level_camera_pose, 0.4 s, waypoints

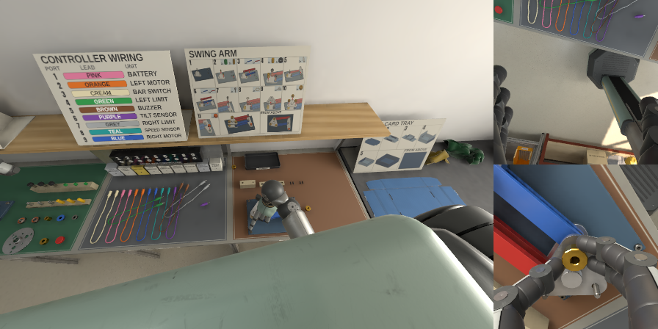R 88 749 239, 0 100 0, -53 0 -85, 21, tips 0 -20 145, 23 10 146, 0 18 147, -23 100 132. L -486 236 134, 0 100 0, 97 0 23, 126, tips 0 76 145, 23 -74 147, 0 -74 147, -23 -74 147. Base. Head -13 56. Camera 1639, 0 83 56, 100 0 0
R522687310500600500447500415021t500500500i500500500m500500500r500500500 L379559283500600500597500523126t500500500i500500500m500500500r500500500 B500500500 E500500

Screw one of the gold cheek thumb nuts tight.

R524687311500600500400500491001t500527486i500481491m500478490r500492507 L378559283 B500499500 E501500
